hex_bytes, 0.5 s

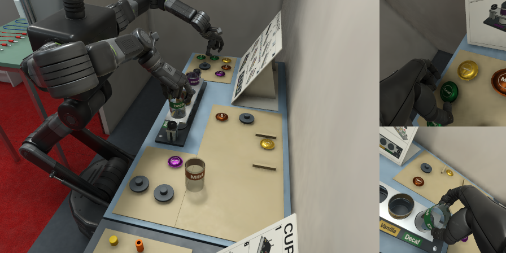R -47 520 764, 2 99 10, 97 1 -24, 49, tips 16 15 125, 24 78 125, 7 79 125, -10 43 56, -22 42 51. L 130 633 1331, -1 100 0, -69 0 -72, 35, tips 15 -12 111, 15 -81 112, 6 -44 74, -10 -40 66, -21 -39 59. Base. Camera 660, 0 65 76, 100 0 0

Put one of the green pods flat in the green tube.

89E8048337F2682801A6D8008008008008008008008008008008008008008008007F77F6809800800800A14800800800800800800800800800800800800800800800800800800
